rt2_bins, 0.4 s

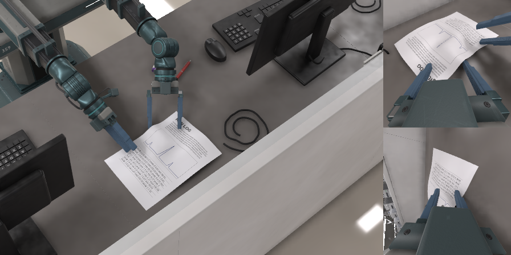R 720 -113 33, 81 18 -56, -55 -13 -83, 38. L 714 25 17, 61 -48 -63, -59 -81 4, 80. Camera 1523 -609 1630, -39 36 -84, 63 78 4

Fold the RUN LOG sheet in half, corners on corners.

0 127 128 131 128 125 129 128 133 124 128 128 128 159 0
